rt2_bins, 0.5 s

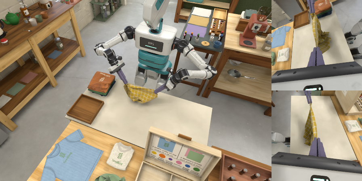R 484 -75 1026, 17 59 -79, 97 -25 2, 2. L 476 179 1025, 20 -60 -77, -97 -4 -22, 2. Base. Camera 1292 377 2018, -59 -26 -76, -41 91 0

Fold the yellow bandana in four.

0 106 121 171 142 86 167 247 105 125 172 107 115 121 248 128 128 128
